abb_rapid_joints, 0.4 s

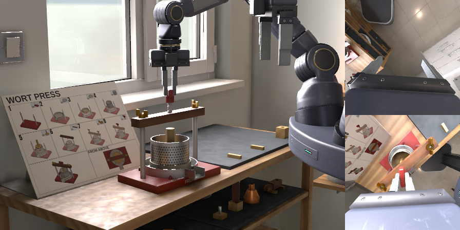R joints -2 37 18 81 -31 72 -63, 527 -141 263, 0 0 -100, -100 -4 0, 13. L joints 13 6 -5 79 -18 88 -18, 393 423 406, 0 0 -100, 0 100 0, 110. Torso joints 576. Base. Camera 708 1430 490, -12 -98 -18, -99 12 -1
T_ROB_R: MoveAbsJ [-2.2,37.3,17.6,80.9,-31.4,72.3,-63.0], vmax, fine, tool0;
T_ROB_R: g_MoveTo 13.5;
T_ROB_L: MoveAbsJ [13.1,6.0,-4.9,79.4,-18.5,88.3,-18.4], vmax, fine, tool0;
T_ROB_L: g_MoveTo 110.0;
Set_torso [575.8];
Set_base [0.0,0.0,0.0];

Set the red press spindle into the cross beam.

T_ROB_R: MoveAbsJ [-1.9,37.6,17.4,81.4,-31.6,71.4,-63.0], vmax, fine, tool0;
T_ROB_R: g_MoveTo 0.0;
Set_base [0.0,0.1,0.0];
